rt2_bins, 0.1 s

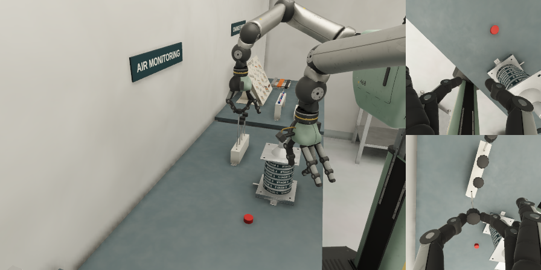R 536 -235 259, -2 0 -100, -100 3 2, 19, tips 0 -19 144, 23 80 145, 0 17 145, -23 79 145. L 422 190 236, -1 -1 -100, 37 -93 1, 40, tips 0 30 145, 23 -103 129, 0 -27 146, -23 -103 129. Base. Camera 721 896 681, -2 -90 -43, -100 3 -1

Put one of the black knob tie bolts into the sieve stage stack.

0 127 137 139 128 128 151 247 128 128 128 128 128 128 128 128 128 128 128 128 128 128 128 128 128 128 175 128 128 128 128 128 128 128 128 128 128 128 128 128 128 128
